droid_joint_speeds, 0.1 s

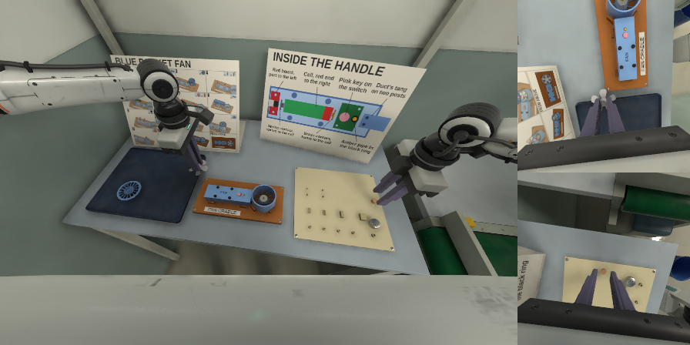R joints 95 76 -108 117 -95 78 -41, 378 -360 42, 0 0 -100, -99 14 0, 30. L joints 98 40 -107 99 94 -78 -39, 474 194 69, 0 1 -100, -99 11 0, 14. Torso joints 345. Base. Head 0 55. Camera 142 0 497, 57 0 -82, 0 -100 0

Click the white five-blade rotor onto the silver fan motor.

[0.00, 0.00, 0.00, 0.00, 0.00, 0.01, 0.00, 0.77, -0.02, -0.47, 0.17, 0.23, 0.05, -0.04, 0.80, 0.94, -0.002, 0.000, 0.000, 0.00, 0.00, 0.00]
